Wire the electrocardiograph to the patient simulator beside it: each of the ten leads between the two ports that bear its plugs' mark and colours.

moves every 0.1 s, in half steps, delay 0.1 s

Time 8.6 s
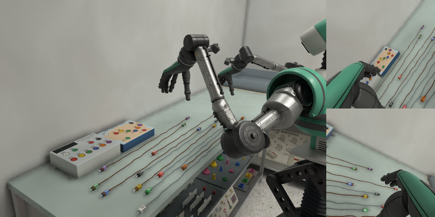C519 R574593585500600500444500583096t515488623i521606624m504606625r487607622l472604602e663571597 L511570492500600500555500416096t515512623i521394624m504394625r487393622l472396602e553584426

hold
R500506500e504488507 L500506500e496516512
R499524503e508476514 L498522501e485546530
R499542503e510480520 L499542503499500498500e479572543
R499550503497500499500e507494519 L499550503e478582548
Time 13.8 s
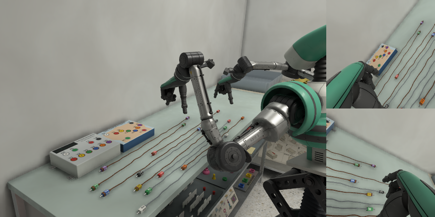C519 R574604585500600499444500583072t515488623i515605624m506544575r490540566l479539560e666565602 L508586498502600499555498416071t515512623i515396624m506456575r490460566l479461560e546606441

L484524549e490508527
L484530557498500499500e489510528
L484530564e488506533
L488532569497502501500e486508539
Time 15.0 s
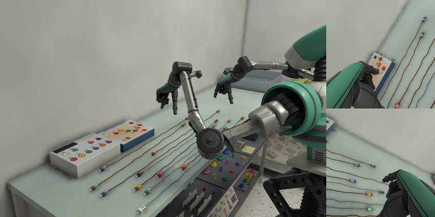C519 R574604585500600499444500583072t515488623i515605624m506544575r490540566l479539560e666565602 L503604544491599488549494413071t515512623i515396624m506456575r490460566l479461560e537606465

L511522581491508521500e487482542
L510520576493508522500e489480538
L511518571492508523500e490478537
L509514566492508526500e491476535
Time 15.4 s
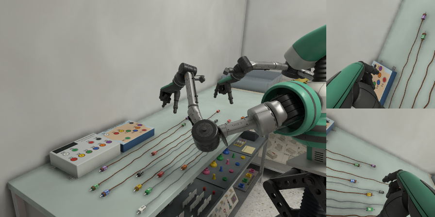C519 R574604585500600499444500583072t515488623i515605624m506544575r490540566l479539560e666565602 L505609560476595482546495411071t515512623i515396624m506456575r490460566l479461560e535602474

L508512560492508526500e492476533
L507510555492508526500e493476529
L503508547492508526500e494474527
L501506542494508524500e496474521
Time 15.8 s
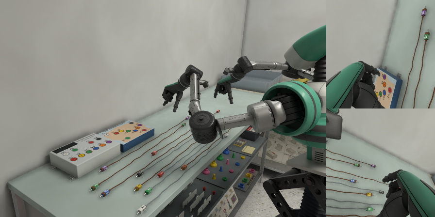C519 R574604585500600499444500583072t515488623i515605624m506544575r490540566l479539560e666565602 L505611571457588478541497409071t515512623i515396624m506456575r490460566l479461560e533597480

L501504534495508523500e497476519
L500502529496506521500e496478517
L499502523495506518500e497480515
L497500519496504517500e498482511
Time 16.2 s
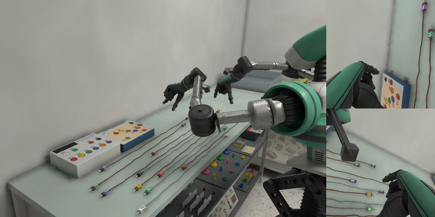C519 R574604585500600499444500583072t515488623i515605624m506544575r490540566l479539560e666565602 L505611577445580477538499407071t515512623i515396624m506456575r490460566l479461560e533593483

L497498515496504514500e499486509
L498500511497504512500e498490506
L497500508497502508500e499492504
L498500503499500504500
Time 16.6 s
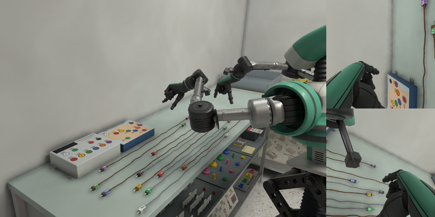C519 R574604585500600499444500583072t515488623i515605624m506544575r490540566l479539560e666565602 L504611580437574476535500406071t515512623i515396624m506456575r490460566l479461560e533590486

hold
hold
hold
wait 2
R498502496496500502500
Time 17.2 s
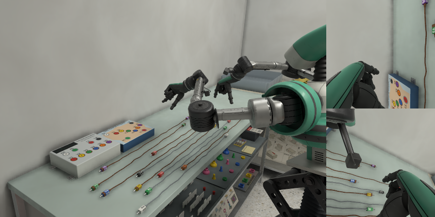C519 R574604585500600499444500583072t515488623i515605624m506544575r490540566l479539560e666565602 L503611580436573476535500406071t515512623i515396624m506456575r490460566l479461560e533590486

R495508489488502504500
R492514483478502507500e507508504
R489516476471504512500e510508507
R485516468461506515500e512514508
